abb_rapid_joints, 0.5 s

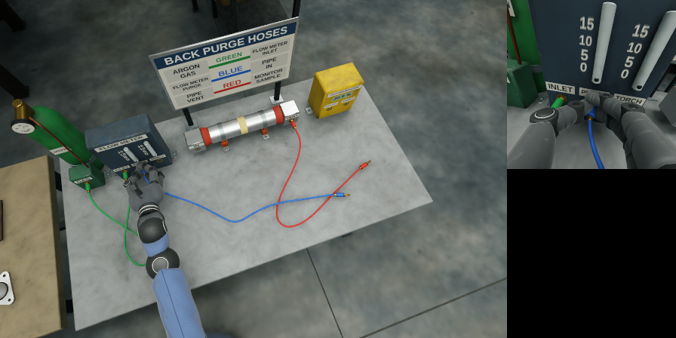R joints -3 -3 3 105 2 -33 82, 839 -254 76, 93 -6 -36, -4 -100 6, 0, tips 0 -9 174, 15 -2 173, -15 15 177. Torso joints 879. Base. Camera 326 -429 992, 35 -17 -92, -45 -89 -1
MoveAbsJ [-2.8,-3.4,2.9,104.9,1.9,-32.9,82.2], vmax, fine, tool0;
g_MoveTo 0.0;
Set_thumb [0.0,-9.2,174.5];
Set_index [15.2,-1.7,173.2];
Set_middle [-15.2,14.6,177.5];
Set_torso [878.9];
Set_base [0.0,0.0,0.0];

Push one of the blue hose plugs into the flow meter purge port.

MoveAbsJ [-3.8,-3.5,2.9,105.9,1.8,-32.4,82.1], vmax, fine, tool0;
g_MoveTo 2.7;
Set_thumb [0.0,-15.0,174.8];
Set_index [15.2,4.9,174.0];
Set_middle [-15.2,20.0,177.2];
Set_base [0.2,0.0,0.0];
